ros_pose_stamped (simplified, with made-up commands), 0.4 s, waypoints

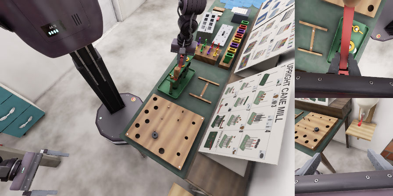R 462 -283 213, 47 67 -57, 82 -57 0, 110. L 290 413 209, 0 -1 -100, -79 -62 0, 17. Base. Camera 680 18 766, -47 20 -86, 53 84 -9
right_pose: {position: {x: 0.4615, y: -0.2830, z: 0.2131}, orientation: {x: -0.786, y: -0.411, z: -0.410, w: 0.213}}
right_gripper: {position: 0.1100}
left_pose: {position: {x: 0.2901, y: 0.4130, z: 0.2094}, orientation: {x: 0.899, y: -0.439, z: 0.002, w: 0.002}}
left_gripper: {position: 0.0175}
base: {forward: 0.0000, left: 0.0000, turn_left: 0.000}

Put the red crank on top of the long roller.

right_pose: {position: {x: 0.4614, y: -0.2831, z: 0.2131}, orientation: {x: -0.786, y: -0.411, z: -0.410, w: 0.214}}
left_pose: {position: {x: 0.2904, y: 0.4130, z: 0.2001}, orientation: {x: 0.899, y: -0.439, z: 0.004, w: 0.003}}
left_gripper: {position: 0.0081}
base: {forward: 0.0001, left: 0.0001, turn_left: 0.000}
